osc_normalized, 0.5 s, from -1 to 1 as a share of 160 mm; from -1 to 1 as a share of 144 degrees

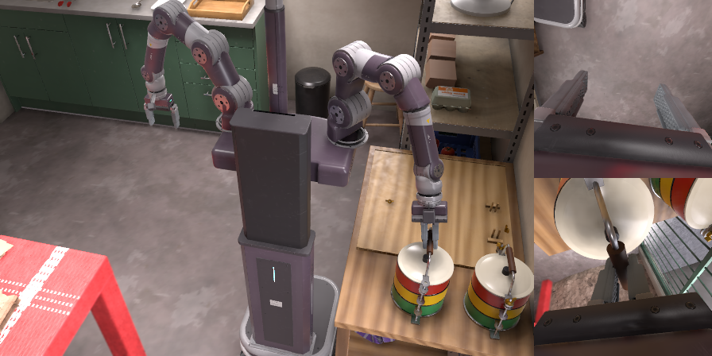R -205 -477 256, -41 -18 -90, 2 -98 19, 17. L 172 528 267, 0 0 -100, 0 100 0, 94. Base. Camera -1248 -347 1396, 71 24 -67, 27 -96 -5

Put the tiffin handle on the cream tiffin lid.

[0.006, -0.001, -0.032, 0.000, 0.000, 0.000, 1.00, 0.000, 0.000, 0.000, 0.000, 0.000, 0.000, -1.00, 0.000, 0.000, 0.000]
